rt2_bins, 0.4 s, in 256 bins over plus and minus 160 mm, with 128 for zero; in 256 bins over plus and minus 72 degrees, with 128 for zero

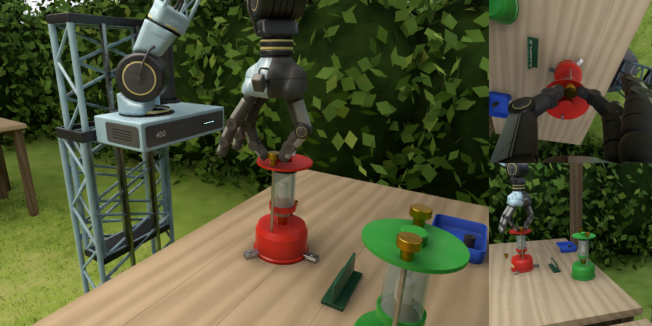R 561 -118 244, 0 1 -100, -99 -15 0, 19, tips 0 -23 175, 30 99 175, 0 20 178, -30 94 177. Camera 876 -686 426, -53 79 -31, 83 56 0

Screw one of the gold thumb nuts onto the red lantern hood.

0 128 128 127 128 128 109 218 128 122 130 128 128 128 128 137 131 128 128 128
